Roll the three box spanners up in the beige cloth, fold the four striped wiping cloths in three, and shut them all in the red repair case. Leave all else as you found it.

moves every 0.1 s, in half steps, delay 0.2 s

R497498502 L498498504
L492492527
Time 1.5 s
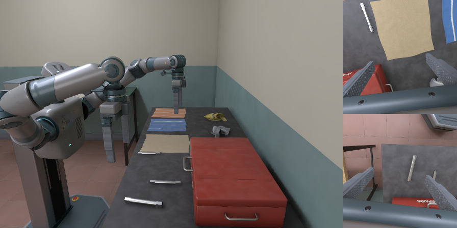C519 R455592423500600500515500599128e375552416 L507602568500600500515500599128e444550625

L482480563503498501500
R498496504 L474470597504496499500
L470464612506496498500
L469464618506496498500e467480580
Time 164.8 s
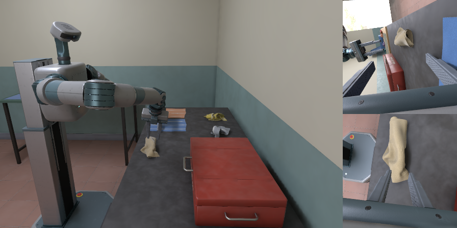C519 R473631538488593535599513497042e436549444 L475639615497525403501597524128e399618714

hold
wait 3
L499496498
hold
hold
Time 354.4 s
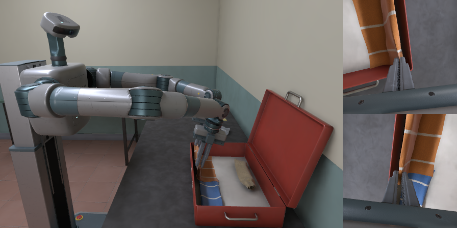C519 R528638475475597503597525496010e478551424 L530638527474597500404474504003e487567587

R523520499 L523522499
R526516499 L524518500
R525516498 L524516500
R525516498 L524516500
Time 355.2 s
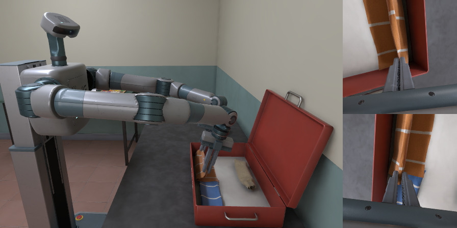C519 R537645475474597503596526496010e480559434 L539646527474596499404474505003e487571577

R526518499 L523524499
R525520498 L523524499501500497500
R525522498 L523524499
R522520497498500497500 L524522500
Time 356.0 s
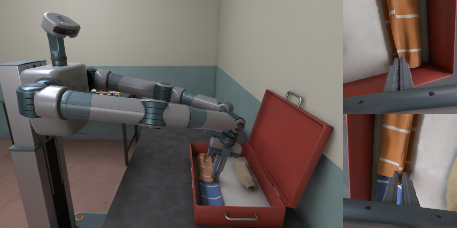C519 R545652474476597503597524495010e481567448 L548654526475597499403475504003e486574561

hold
hold
hold
hold
R490496500 L489496502
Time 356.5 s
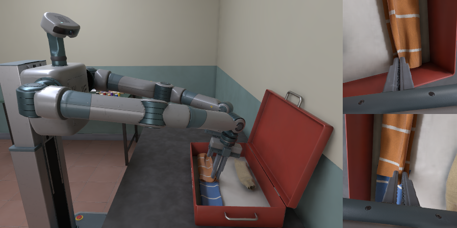C519 R545652474476597503597524495010e481567448 L548654527476597499403476504003e486574561

hold
L489496502
hold
hold
hold
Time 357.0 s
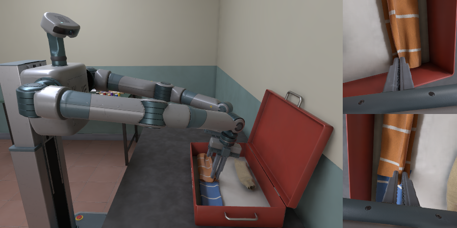C519 R545652474476597502597524495010e481566447 L547653527476597499403476504003e487574563

L494498502
R494498499500500500507 L494498502500500500510
L494498502500500500506
R496496498502500499510 L497498502501500497511
R497496499501500497505 L498496501
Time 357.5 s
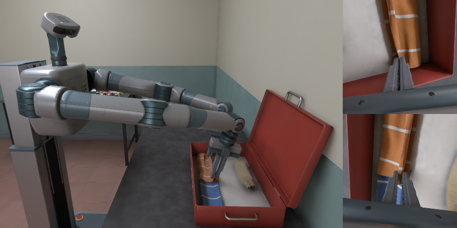C519 R545652474476597503597524495011e481567447 L547654527476597499403476504013e487574563

R497496499501500497503 L500496500501500497516
R497496499 L500494500
R497496499501500497500 L500496500499500498500
R503494501499500496500 L503494501499500496500
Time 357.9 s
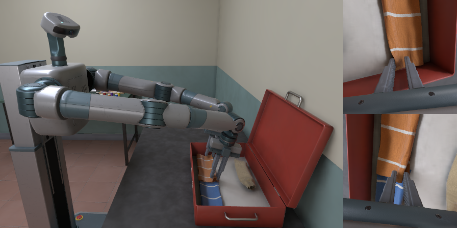C519 R545652474477597503597523495024e481566446 L548653527477597500403477504024e487573563

R507492500499500491500 L506494501499500491503
R512492499499500488500 L508492502499500488500
R513492498499500488504 L508490502499500488500
R514492500499500488500 L511490498499500488500
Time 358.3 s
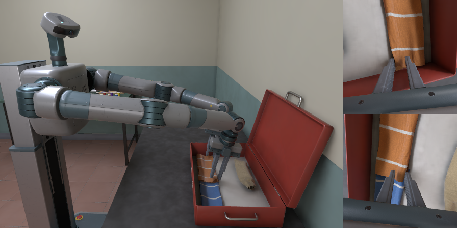C519 R546651474480598503598520495024e481564444 L549653527480598499402480504027e487573566

R513490498499500488500 L512488499499500488500
R506470498498500487500 L507468500499500488500
R500448500498500487500 L500442500498500487500
R496430501501500487500 L494420502498500487500
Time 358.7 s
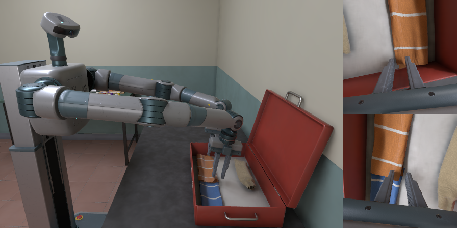C519 R549650474486599502599514495028e481562440 L552652526487599499401487504027e487571571

R490424500501500487514 L489412502499500488515
R474424501500500490500 L475416502499500491500
R455424501499500491514e483434444 L458420502499500491515
R442424503500500493500e480432441 L442424503499500491500
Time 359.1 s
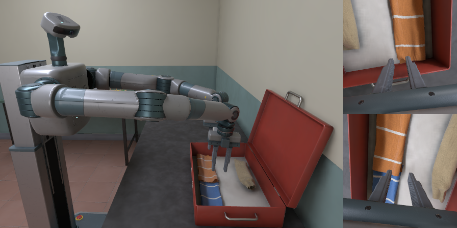C519 R549639474494600502600506495042e479551430 L551639527494600499400494505042e488563581

R437426504500500493500e476434444 L437426504499500491500
R453446503501500494500 L452446504
R474470501
L490492500
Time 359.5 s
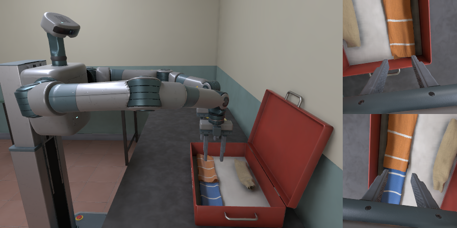C519 R540627474500600501600500495056e475539419 L543626527500600499400500505057e486557594

hold
hold
hold
hold
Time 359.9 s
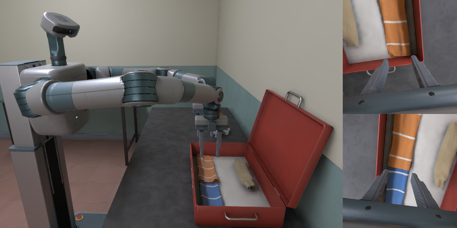C519 R539625474500600502600500495056e475538419 L541625527500600498400500504057e486556594

hold
R499498503 L501498502
L503498501
R499498503
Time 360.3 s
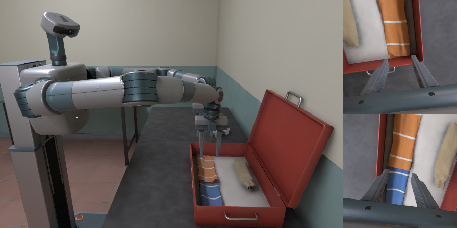C519 R538624474500600502600500495056e475538419 L541624527500600498400500504057e486556594

hold
hold
R510488508508498494497 L510488510491500494496
R523478516515498487500 L523478523482502488493
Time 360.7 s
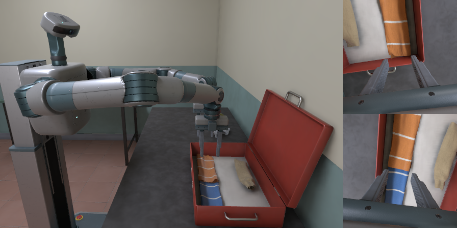C519 R539625475500600502600500495056e475538419 L541624527500600498400500505057e486556594

R533470521524498482497 L534470532475502485500
R536470524525500480494 L536470531473502485500
R537476516526498482500 L538476520471502486500
R540484509528498484497 L539484507471502489494
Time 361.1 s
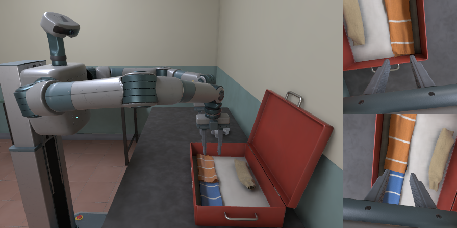C519 R543621477507599511600493496047e473539415 L545621531506599489400507505050e484557604

R543488502529496485500 L541490496469504490500
R542492501528496488500 L540492495472504490500
R528494498520498491500 L527494496480502492500
L513494498
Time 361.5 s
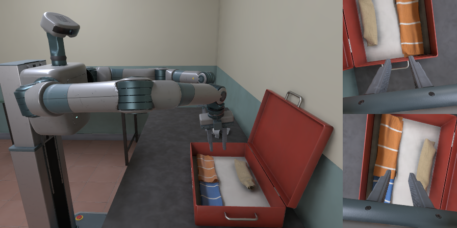C519 R550619479515595527599485496044e472544409 L552619532513595472401515505044e481561610

R501496502 L502496499496500498500
hold
L497498499
hold
